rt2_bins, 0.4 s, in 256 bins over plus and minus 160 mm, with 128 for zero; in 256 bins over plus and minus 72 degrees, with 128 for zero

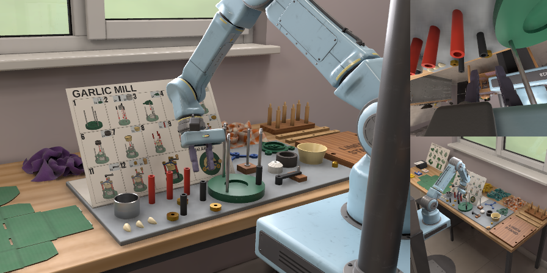R 482 159 862, -49 10 -86, -20 -98 0, 28. Base. Camera -412 693 1252, 81 -50 -29, -52 -85 1

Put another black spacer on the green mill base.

0 128 128 117 128 128 128 156 128 128 128
